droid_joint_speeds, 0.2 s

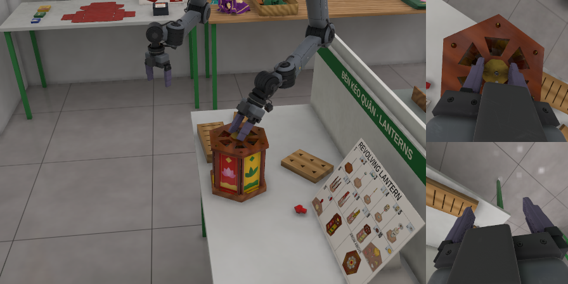R joints -23 17 -15 121 67 -100 -46, 260 -293 268, 0 0 -100, 0 -100 0, 94. L joints -30 0 3 112 -23 -47 -4, 355 184 226, 53 -23 -82, -39 -92 0, 48. Torso joints 745. Base. Camera 1491 1001 1080, -65 -53 -54, -62 78 -2

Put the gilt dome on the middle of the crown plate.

[0.00, 0.00, 0.00, 0.00, 0.00, 0.00, 0.00, 0.00, 0.00, 0.00, 0.00, 0.00, 0.00, 0.00, 0.00, 0.34, 0.000, 0.000, 0.000, 0.00]
